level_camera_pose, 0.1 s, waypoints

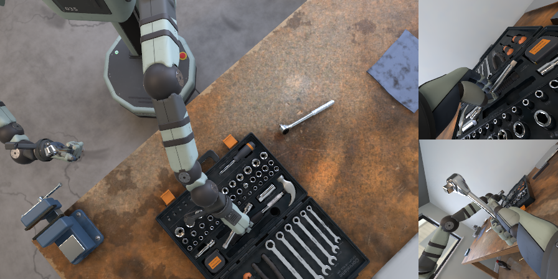R -353 812 99, 70 -32 64, 69 5 -72, 0, tips 54 81 66, 19 36 48, 4 36 44, -10 35 41. L 83 920 -152, 19 97 -18, -74 26 62, 6, tips 14 -31 104, 17 -50 105, 4 -49 105, -11 -48 102. Camera 984, 0 99 11, 100 0 0
R412703275570468564569505428000t500500500i500500500m500500500r500500500 L521730212519597482426526562006t500500500i500500500m500500500r500500500

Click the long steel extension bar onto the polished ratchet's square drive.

Rt500500501i500502498m500502500r500502499 L521729212519596481426527562000t500487496i500507498m500504499r501502499
